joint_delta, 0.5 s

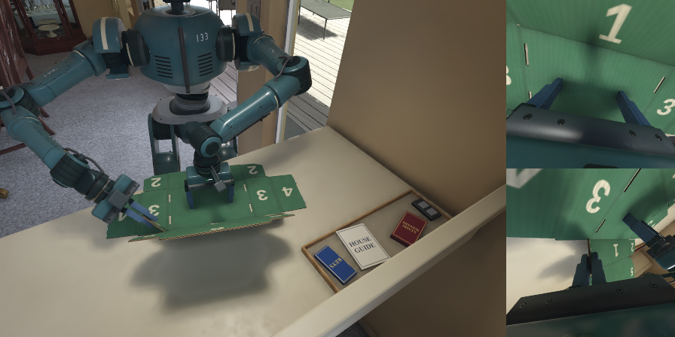R joints 73 48 -83 87 -69 45 -14, 559 -131 54, 26 69 -68, -67 63 38, 6. L joints 94 13 -109 81 -83 73 -114, 488 25 15, 0 0 -100, 0 -100 0, 99. Torso joints 398. Base. Camera 1065 0 646, -73 18 -66, 22 98 3

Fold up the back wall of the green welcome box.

R493576432687138337609499 L481493489486492486496501 T499 B500500500
